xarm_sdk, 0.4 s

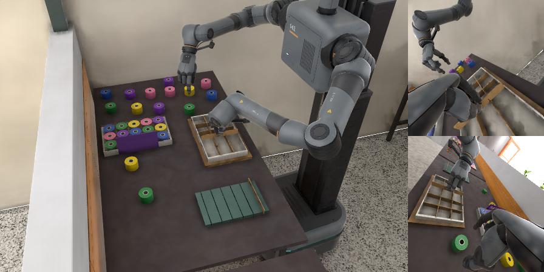R 464 -287 128, 0 -1 -100, 61 79 -1, 41, tips 17 7 124, 27 85 125, 6 44 75, -13 40 67. L 431 -20 60, 0 -12 -99, 21 97 -11, 0, tips 17 -42 122, 24 -54 124, 6 -52 124, -14 -42 56. Base. Camera 865 1023 997, -25 -72 -65, -94 34 -1
right.set_servo_cartesian([464.3, -286.5, 127.5, -179.5, 0.1, 142.5])
right.set_gripper_position(359)
right.move_thumb(16.9, 7.4, 123.5)
right.move_index(27.0, 85.1, 125.1)
right.move_middle(5.6, 43.8, 75.3)
right.move_ring(-13.1, 39.9, 66.9)
left.set_servo_cartesian([431.2, -20.1, 59.9, -173.5, 1.1, 168.1])
left.set_gripper_position(0)
left.move_thumb(16.7, -41.5, 122.2)
left.move_index(24.2, -54.4, 124.4)
left.move_middle(5.6, -52.2, 123.9)
left.move_ring(-13.5, -42.3, 56.2)
base.move(0.0, 0.0, 0.0)

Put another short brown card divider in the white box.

right.set_servo_cartesian([464.4, -286.5, 127.5, -179.5, 0.1, 142.5])
right.set_gripper_position(357)
right.move_thumb(17.0, 7.8, 123.5)
right.move_index(26.9, 85.3, 125.1)
right.move_middle(5.6, 43.8, 74.7)
right.move_ring(-13.0, 39.9, 66.2)
left.set_servo_cartesian([430.8, -21.1, 48.3, -173.5, 1.1, 168.1])
left.move_thumb(22.7, -72.5, 105.2)
left.move_index(22.2, -34.4, 114.4)
left.move_middle(5.6, -35.2, 115.0)
left.move_ring(-13.5, -43.3, 56.2)
